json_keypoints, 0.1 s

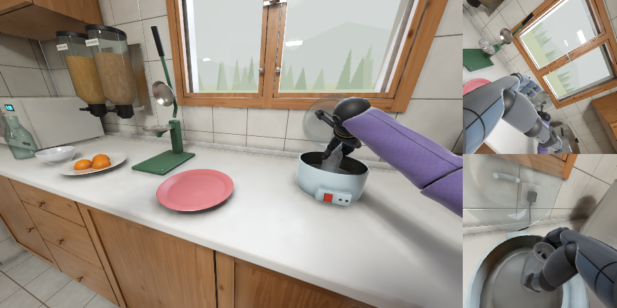R 537 -567 123, 41 -3 -91, -9 -100 0, 44, tips 18 10 106, 26 69 107, 7 69 107. L 448 43 492, -32 -94 9, -91 33 25, 83, tips 17 11 104, 26 -92 107, 7 -92 107. Camera 228 -40 318, 85 -39 -36, -42 -91 0
{"right": {"points": [488.2, -563.0, 232.3, 539.9, -535.3, 122.8, 534.2, -598.9, 122.7], "thumb": [17.8, 10.0, 106.0], "index": [26.3, 69.4, 106.6], "middle": [7.2, 69.5, 106.7]}, "left": {"points": [486.3, 156.2, 481.5, 401.7, 59.7, 505.1, 495.0, 26.0, 479.1], "thumb": [16.7, 10.8, 104.2], "index": [26.3, -91.8, 106.6], "middle": [7.2, -91.8, 106.6]}}

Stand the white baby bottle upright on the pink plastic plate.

{"right": {"points": [487.1, -555.6, 255.2, 538.3, -535.5, 145.8, 533.9, -584.1, 145.7], "thumb": [17.7, 28.8, 102.9], "index": [26.3, 55.5, 103.6], "middle": [7.2, 61.5, 105.7]}, "left": {"points": [486.2, 156.2, 481.6, 401.6, 59.7, 505.1, 494.9, 26.0, 479.1]}}
